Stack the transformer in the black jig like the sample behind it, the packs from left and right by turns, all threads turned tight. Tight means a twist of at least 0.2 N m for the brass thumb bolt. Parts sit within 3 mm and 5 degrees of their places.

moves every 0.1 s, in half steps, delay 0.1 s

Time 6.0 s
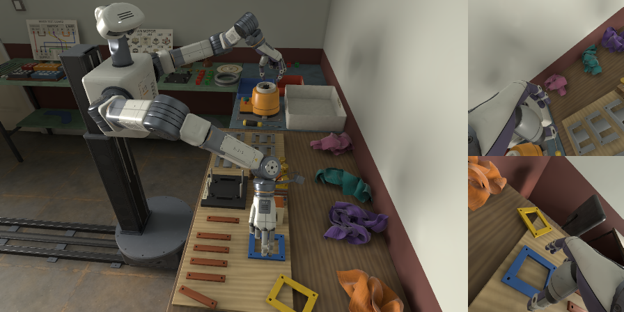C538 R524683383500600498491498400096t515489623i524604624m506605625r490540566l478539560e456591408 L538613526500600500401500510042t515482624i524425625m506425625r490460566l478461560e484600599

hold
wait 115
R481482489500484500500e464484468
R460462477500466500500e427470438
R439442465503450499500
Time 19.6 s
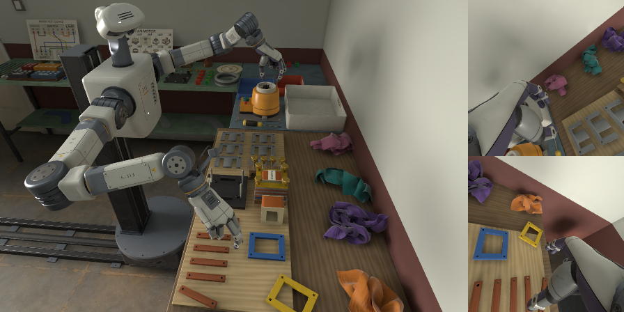C538 R491652365500600501579500438096t515489623i524604624m506605625r490540566l478539560e389618375 L538613526500600500401500510042t515482624i524425625m506425625r490460566l478461560e484600599

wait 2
R498502499
R496506498499502502500
R495512498501506503500
R494520499504512502500e502518501
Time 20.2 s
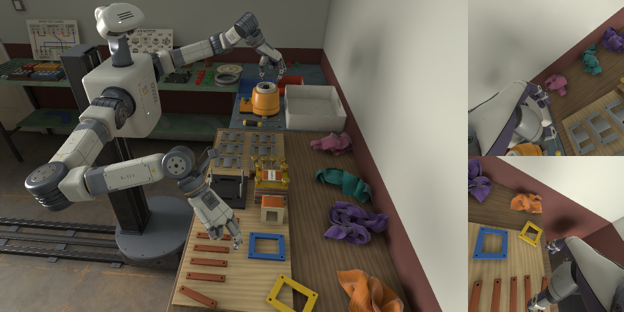C538 R490653365499600500578501438096t515489623i524604624m506605625r490540566l478539560e389619375 L538613526500600500401500510042t515482624i524425625m506425625r490460566l478461560e484600599

R493530501505516502500e504534502
R493536506505516502500e507542503
R498538510506518505500e514542504
R502540519506520505500e523548506
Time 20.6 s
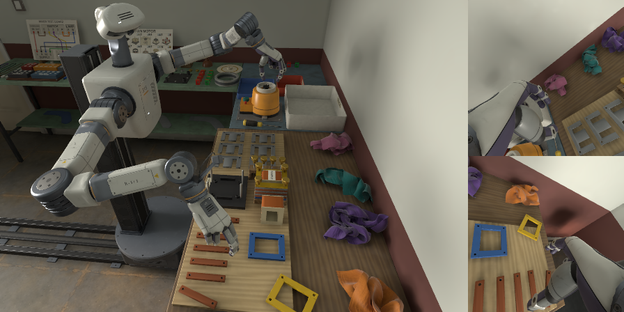C538 R489660366497600505570505429096t515489623i524604624m506605625r490540566l478539560e391627375 L538613526500600500401500510042t515482624i524425625m506425625r490460566l478461560e484600599

R512538527505520504500
R518536537503518503500
R527528543501518503500e548540511
R535520549499516502500e556534512
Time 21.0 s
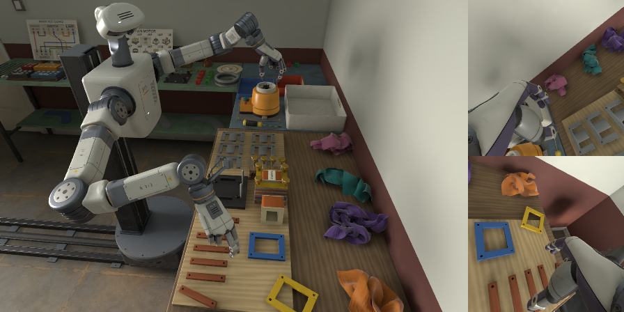C538 R492667373496600508559509420096t515489623i524604624m506605625r490540566l478539560e399636377 L538613526500600500401500510042t515482624i524425625m506425625r490460566l478461560e484600599

R538510552497514501500e558528513
R539502553496510500500e560522514
R540494551493510497500e557516515
R537488545493508497500e555506514
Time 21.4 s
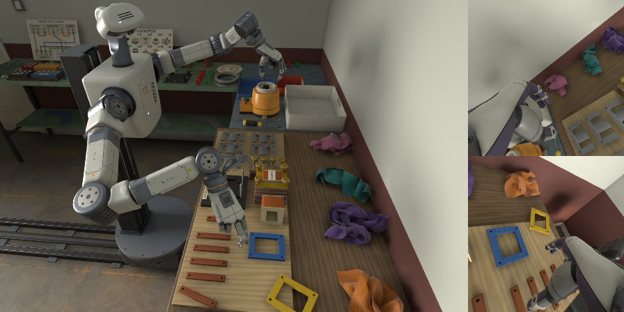C538 R499668382497600506553507415096t515489623i524604624m506605625r490540566l478539560e408640379 L538613526500600500401500510042t515482624i524425625m506425625r490460566l478461560e484600599

R530484540493506497500e547502513
R523484530493504497500e537500510
R518488524495504498500e527498508
R509494513
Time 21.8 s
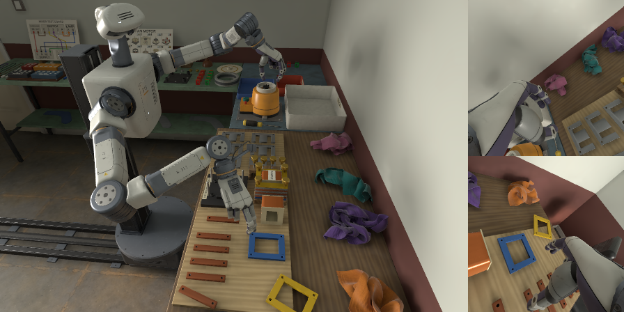C538 R505665390500600500549500413096t515489623i524604624m506605625r490540566l478539560e419641383 L538613526500600500401500510042t515482624i524425625m506425625r490460566l478461560e484600599

R504498506
hold
hold
hold
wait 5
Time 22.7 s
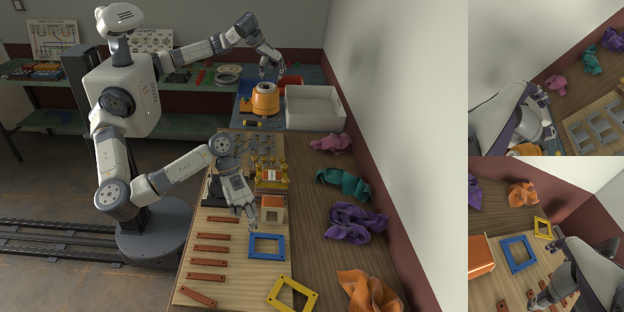C538 R506664391500600500548500412096t515489623i524604624m506605625r490540566l478539560e420641383 L538613526500600500401500510042t515482624i524425625m506425625r490460566l478461560e484600599

hold
R514506493500514500500
R531516485498528499500
R549534480498542499500
R556552477498550499500
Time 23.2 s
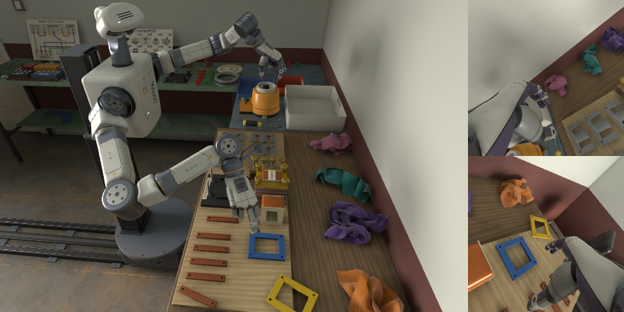C538 R510666389500600500537500407096t515489623i524604624m506605625r490540566l478539560e424643385 L538613526500600500401500510042t515482624i524425625m506425625r490460566l478461560e484600599

R557568476498554499500
R555574477498552499500
R544564481498542499500
R533548484498532499500
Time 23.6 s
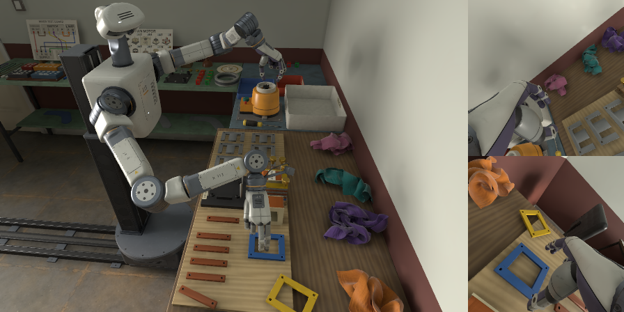C538 R521680384500600499501499400096t515489623i524604624m506605625r490540566l478539560e439649396 L538613526500600500401500510042t515482624i524425625m506425625r490460566l478461560e484600599

R518526490498518499500
hold
hold
hold
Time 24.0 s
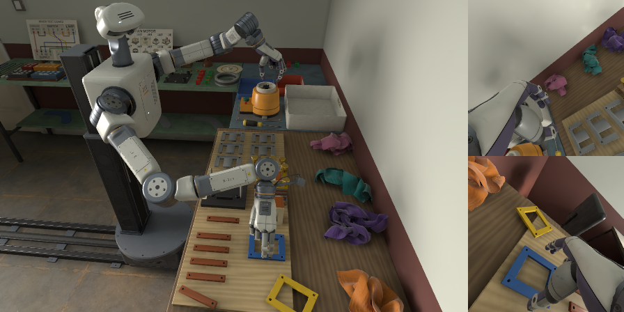C538 R525684383500600499490499401096t515489623i524604624m506605625r490540566l478539560e445650402 L538613526500600500401500510042t515482624i524425625m506425625r490460566l478461560e484600599

R500502500
hold
hold
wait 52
R502514501
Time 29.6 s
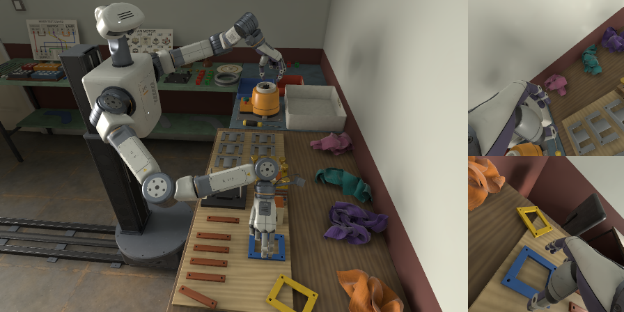C538 R525685383500600499490499401096t515489623i524604624m506605625r490540566l478539560e445650401 L538613526500600500401500510042t515482624i524425625m506425625r490460566l478461560e484600599

R501528503
R501524503
hold
hold
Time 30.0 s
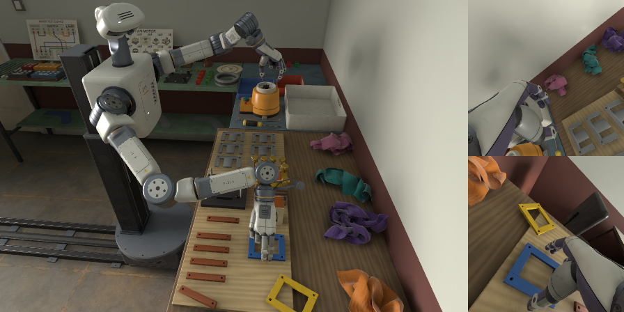C538 R525689383500600499490499401096t515489623i524604624m506605625r490540566l478539560e445651402 L538613526500600500401500510042t515482624i524425625m506425625r490460566l478461560e484600599

R499500502
hold
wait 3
R500502500
R500506500
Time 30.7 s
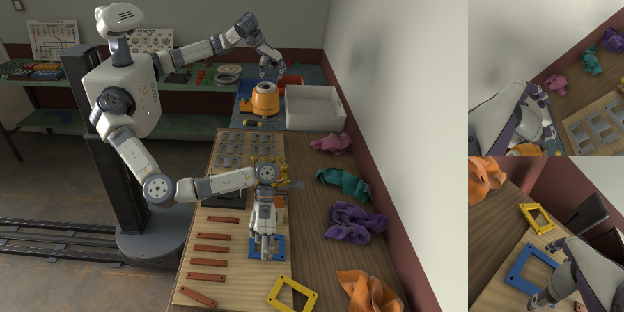C538 R525689383500600499490499401096t515489623i524604624m506605625r490540566l478539560e445652402 L538613526500600500401500510042t515482624i524425625m506425625r490460566l478461560e484600599

R500510500
R500512500
R500512500
R500510500
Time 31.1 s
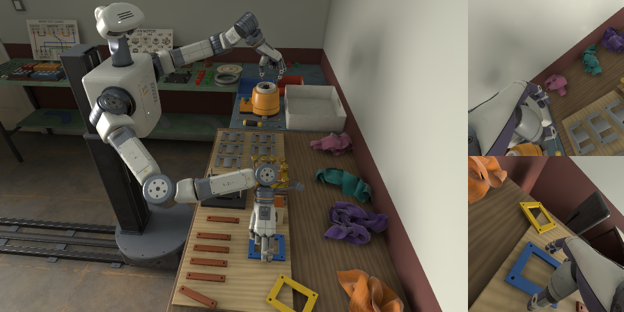C538 R525691383500600499490499401096t515489623i524604624m506605625r490540566l478539560e445652402 L538613526500600500401500510042t515482624i524425625m506425625r490460566l478461560e484600599

R500510500
R500510500
R500512500e501498498
R500512500
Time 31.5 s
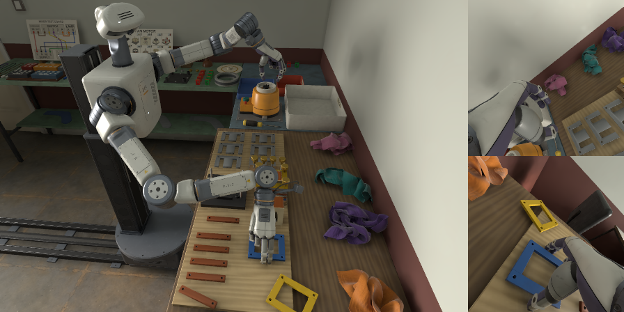C538 R525693383500600498490498401096t515489623i524604624m506605625r490540566l478539560e444653403 L538613526500600500401500510042t515482624i524425625m506425625r490460566l478461560e484600599

R500500500
hold
Rt500501500
R500500500500500500500
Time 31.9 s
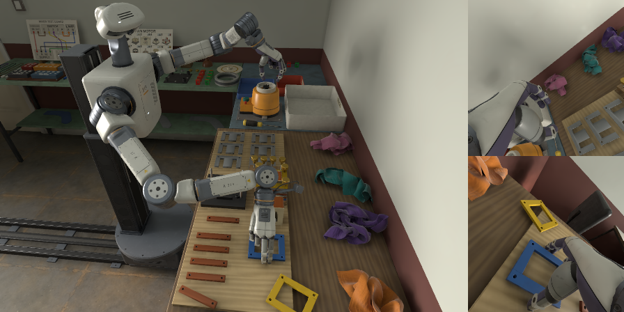C538 R525693383500600498490498401096t515489623i524604624m506605625r490540566l478539560e444652403 L538613526500600500401500510042t515482624i524425625m506425625r490460566l478461560e484600599

R500500500
hold
Rt500499500
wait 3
R499500497
R500500496
hold
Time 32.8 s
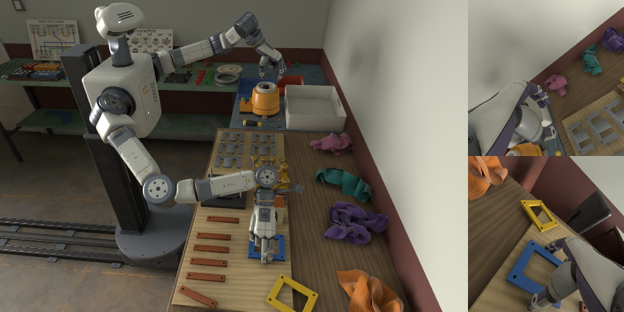C538 R525692383500600498490498401096t515489623i524604624m506605625r490540566l478539560e444652402 L538613526500600500401500510042t515482624i524425625m506425625r490460566l478461560e484600599

hold
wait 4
Rt500510501i500492501m500495500
hold
Ri500493501m500495500
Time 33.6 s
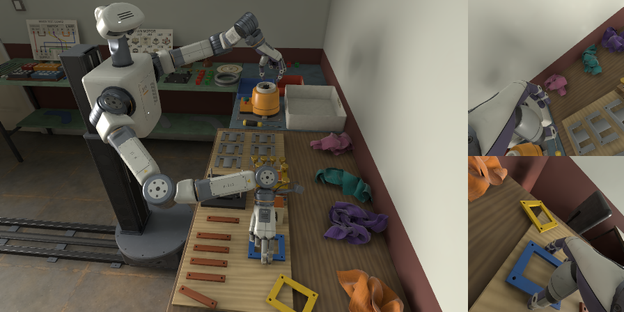C538 R525692383500600498490498401094t515493624i524600625m506603625r490540566l478539560e444652402 L538613526500600500401500510042t515482624i524425625m506425625r490460566l478461560e484600599

Rt500502501i500499500m500495500
Rm500495500
Rt500504501i500497501m500499500
Rt500516502i499493502m500496501r500500498l501500499
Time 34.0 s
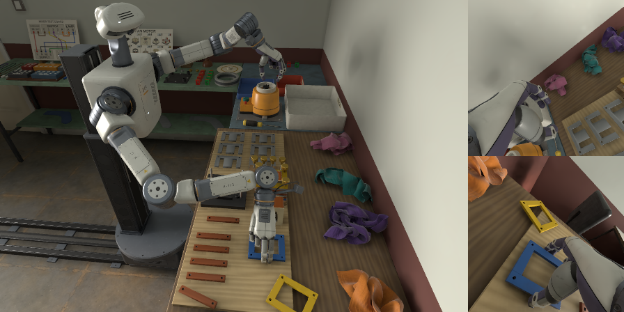C538 R525692383500600498490498401091t515493624i524600625m506600625r490540566l478539560e444652402 L538613526500600500401500510042t515482624i524425625m506425625r490460566l478461560e484600599

Rt501527501i499488502m500491501r500500497l501500497
Rt501533500i499484502m500487500
Rt501531500m500486500r500500497
Rr500500497l501501497
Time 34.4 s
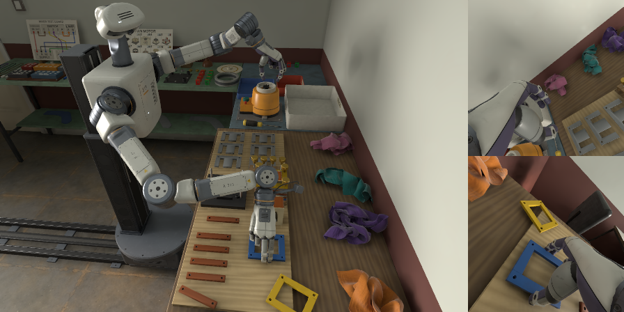C538 R525692383500600498490498401088t515496624i524600625m506600625r490540564l479539557e444652402 L538613526500600500401500510042t515482624i524425625m506425625r490460566l478461560e484600599

hold
Ri499484502r500500497
R498498499r500500497l500500498
R498490499
R500478500r500501497l500500498
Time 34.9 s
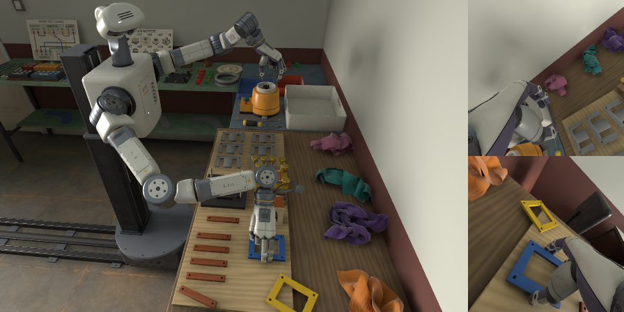C538 R525692383500600498490498401088t515496624i524599625m506600625r490540560l479540554e444652402 L538613526500600500401500510042t515482624i524425625m506425625r490460566l478461560e484600599

R498460504
R495446511500500500500
R488432521r500501499l500501499
R485424533
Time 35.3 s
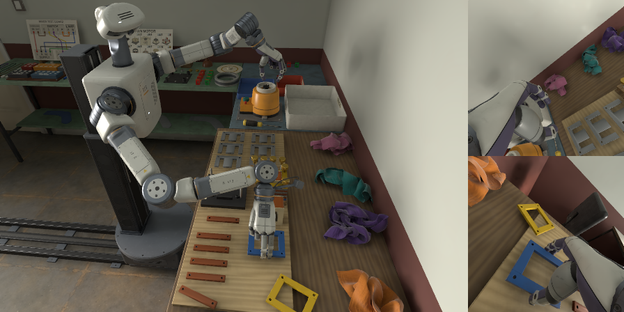C538 R524686384500600498490498401088t515496624i524599625m506600625r490541557l479540552e445650401 L538613526500600500401500510042t515482624i524425625m506425625r490460566l478461560e484600599

R483426538e499440469
R482430540r499501499l500501499e496398452
R475434541e491380452
R467442558e493382466
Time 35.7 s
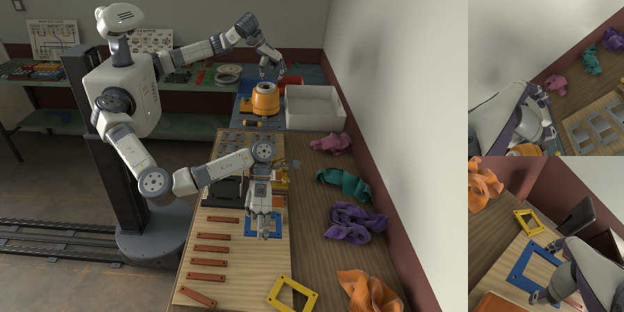C538 R521670392500600498490498401088t515496624i524599625m506600625r490542556l478541551e444633394 L538613526500600500401500510042t515482624i524425625m506425625r490460566l478461560e484600599

R460450574e493386477
R456458583e498398490 Le501502498
R452462590e502408501
R450468591e508418510
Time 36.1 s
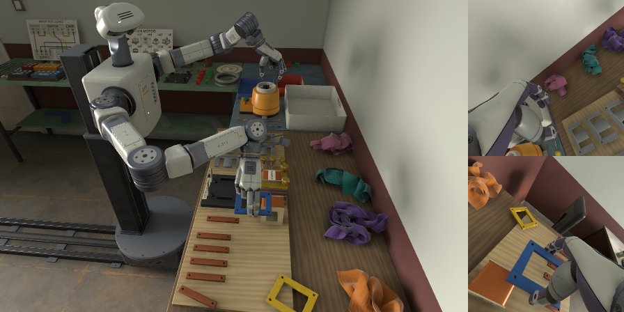C538 R512661407500600498490498401088t515496624i524599625m506600625r490542556l478542551e444612391 L538613526500600500401500510042t515482624i524425625m506425625r490460566l478461560e484600599

R450478591e512430517
R451492594e518438524
R453508593e523444530
R454524591e529446537
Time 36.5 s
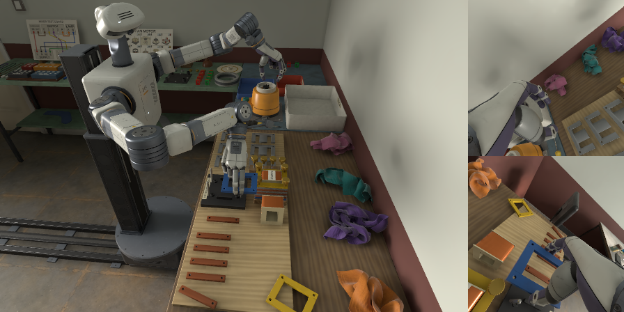C538 R502658426500600498490498401088t515496624i524599625m506600625r490542556l478542551e447600395 L538613526500600500401500510042t515482624i524425625m506425625r490460566l478461560e484600599

R456532583e533450544
R460532572e532454545
R470530557e527466541
R481530537502500501500e522488530
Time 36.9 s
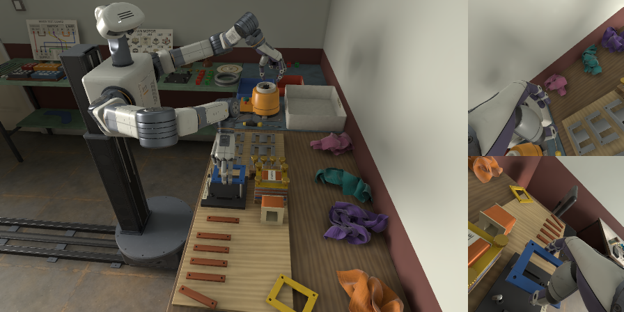C538 R494664440500600498490498401088t515496624i524599625m506600625r490542556l478542551e452592402 L538613526500600500401500510042t515482624i524425625m506425625r490460566l478461560e484600599

R490526522e515504516
R497514507e506506505
R499502502e502504501
Re498498499
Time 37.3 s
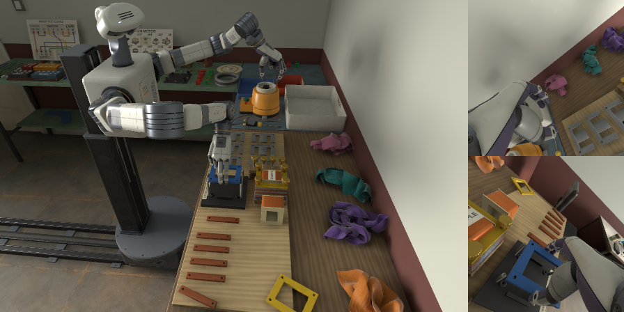C538 R491670445500600498490498401088t515496624i524599625m506600625r490542556l478542551e456591407 L538613526500600500401500510042t515482624i524425625m506425625r490460566l478461560e484600599

hold
hold
R499504502
R501512503500502500500
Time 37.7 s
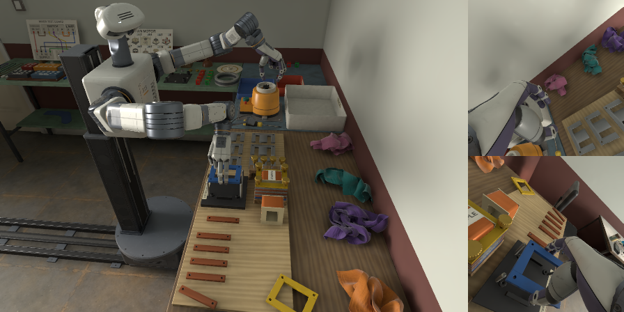C538 R491669445500600499490499401088t515496624i524599625m506600625r490542556l478542551e455591407 L538613526500600500401500510042t515482624i524425625m506425625r490460566l478461560e484600599

R501518503
R500520500
R498528499
R498538499
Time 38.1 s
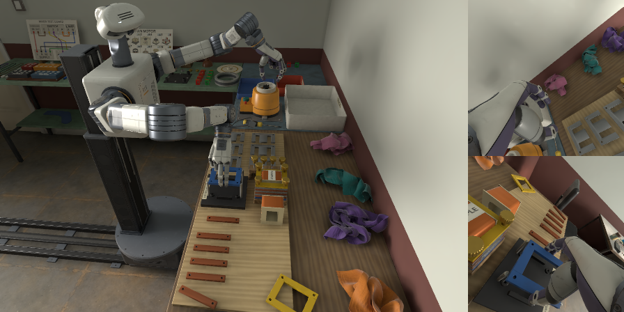C538 R491673446500600499489499401088t515496624i524599625m506600625r490542556l478542551e457593407 L538613526500600500401500510042t515482624i524425625m506425625r490460566l478461560e484600599

R500540500
R500536500
R500526500
R499518502
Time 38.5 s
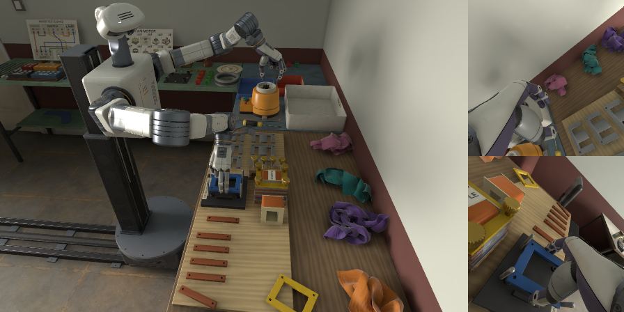C538 R491681446500600499489499401088t515496624i524599625m506600625r490542556l478542551e459598408 L538613526500600500401500510042t515482624i524425625m506425625r490460566l478461560e484600599

R499506502
hold
R500498500
hold
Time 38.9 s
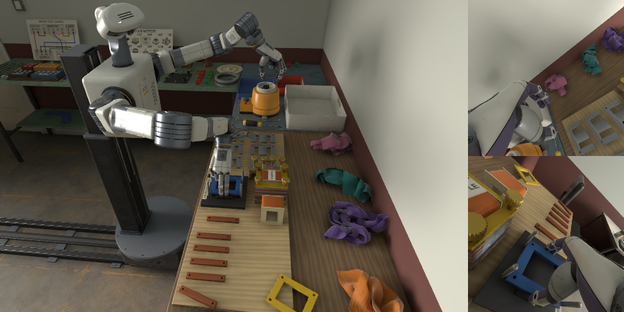C538 R491684446500600499489499401088t515496624i524599625m506600625r490542556l478542551e459600408 L538613526500600500401500510042t515482624i524425625m506425625r490460566l478461560e484600599

R500500500t501523501i499488501m500490500r500501500
Rt500508501i500496501m500497500
Rt500499500i500501500m500501500r500499500
Rt500497500i500501501m500503500r500499500
Rt500496500i500502500m500505500
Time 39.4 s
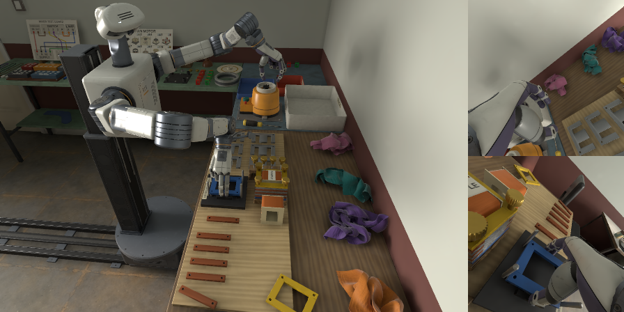C538 R491685446500600499489499401090t515495624i524601625m506601625r490542556l478542551e460600408 L538613526500600500401500510042t515482624i524425625m506425625r490460566l478461560e484600599

Rt500494499i500504499m500504500r500500503l500498504
Rr500499504l500499503
Rr500499507l501498506
Rl501500503
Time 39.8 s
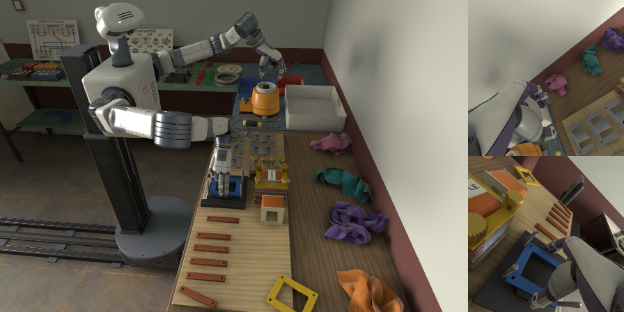C538 R491684446500600499489499401096t515490624i524604625m506605625r490541559l478540553e459600408 L538613526500600500401500510042t515482624i524425625m506425625r490460566l478461560e484600599

Rr500500504l500500503
Rr500500502l500500502
Rr500500502
Rr500500502
Rl501500501
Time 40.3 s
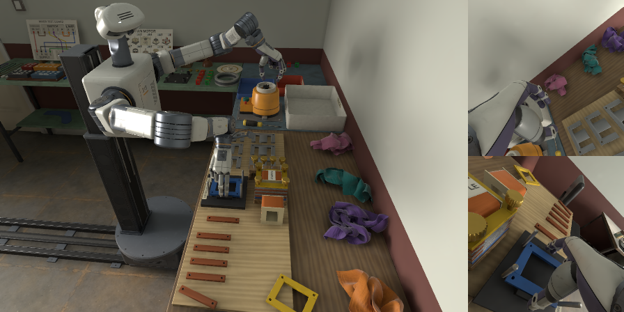C538 R491684446500600499489499401096t515489623i524605624m506605625r490540566l478540558e459600408 L538613526500600500401500510042t515482624i524425625m506425625r490460566l478461560e484600599

hold
hold
Rl500499501
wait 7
R500498500
hold
hold
hold
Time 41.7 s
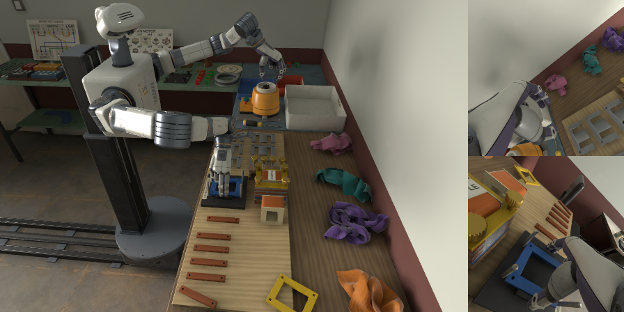C538 R491684446500600499489499401096t515489623i524605624m506605625r490540566l478539560e459600408 L538613526500600500401500510042t515482624i524425625m506425625r490460566l478461560e484600599

R498480499e495482498
R499462493t500509501i500493501m500494500
R495468467500502500500t500516501i500484501m500488500
R489488438502506501500t500515501m500488500
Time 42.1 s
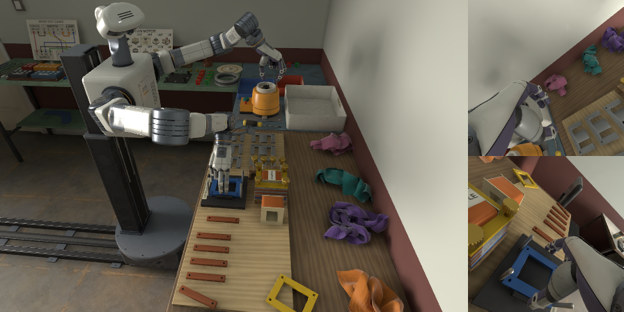C538 R491679443500600499489499401086t515497624i524597625m506599625r490540566l478539560e457596406 L538613527500600500401500510042t515482624i524425625m506425625r490460566l478461560e484600599

R483502407502510501500t500512500i500488500m500488500
R481508388500510500500t500513500i500488500m500488500e429504435
R479510378500510500500t500514500i500488500m500488500e420506435
R478508380500512500500t500513500i500488500m500488500e415510437
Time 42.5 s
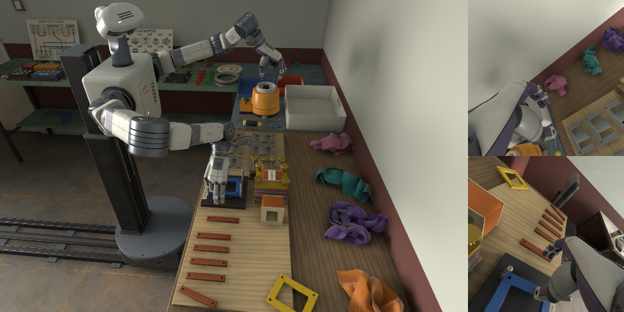C538 R488680425499600500483499401058t515511624i524583625m506586625r490540566l478539560e447597396 L538613526500600500401500510042t515482624i524425625m506425625r490460566l478461560e484600599

R478508380500512500500t500510500i500488500m500488500e413528440
R479508378498512499500t500508500i500495500m500488500e412536447
R477510377498510499500t500502500i500495500m500495500e413540454
R479510378498510499500t500502500m500496500e416540462
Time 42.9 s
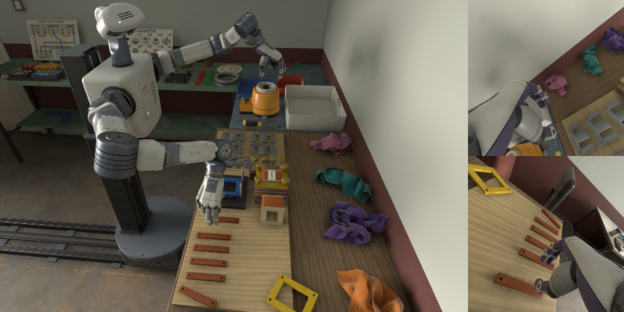C538 R483681400499600500475500403033t515523625i524571625m506571625r490540566l478539560e429602383 L538613526500600500401500510042t515482624i524425625m506425625r490460566l478461560e484600599

R477508377498512499500t500505499i499495499m500498499r500500499e425528472
R478510380500512500500t500500499i500499500m500499500r501500500e438530481
R480508381500512500500t501508498i499496499m500496499r500500499l500501499
R480510381498510499500t500499500i500501500m500500501r500500501l501500500
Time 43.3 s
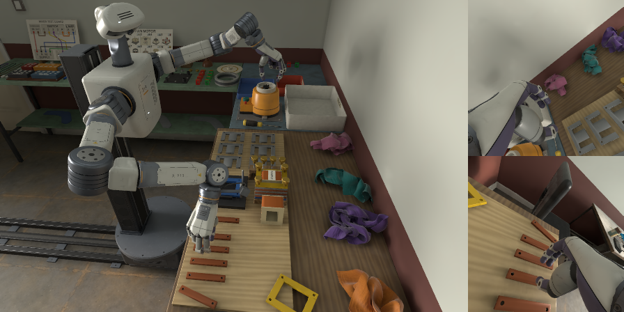C538 R478684372499600501466500406027t515526624i524568625m506569625r490540566l478539559e411610376 L538613526500600500401500510042t515482624i524425625m506425625r490460566l478461560e484600599

R480508381499510497500t500499501i500501500
R478508384498510499500
R483506402498510499500
R488506424500508500500
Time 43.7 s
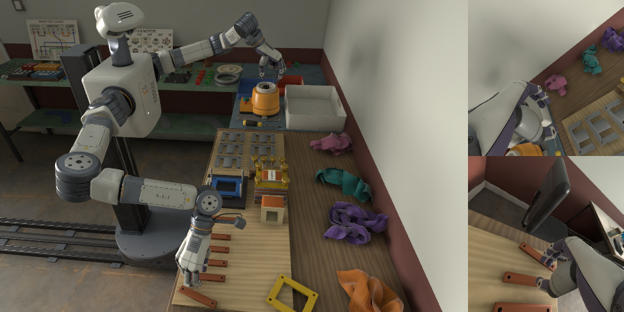C538 R474685348500600501459500409028t515525624i524568625m506569626r490540566l479539560e405612375 L538613526500600500401500510042t515482624i524425625m506425625r490460566l478461560e484600599

R495504458
R498500486
R500498500498500499500
hold
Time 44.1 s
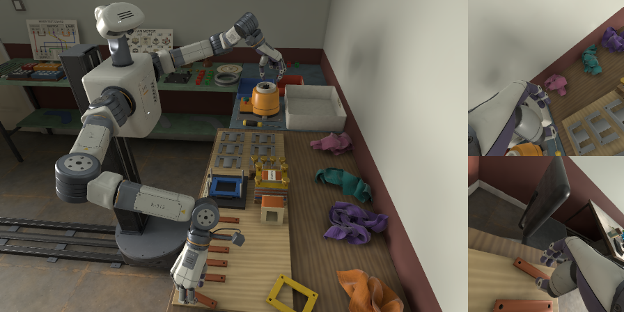C538 R473686343499600501458501409028t515525624i524568625m506569626r490540566l479539560e405613375 L538613526500600500401500510042t515482624i524425625m506425625r490460566l478461560e484600599

R502502501
R502514501498500499500
R502526501
R499530502
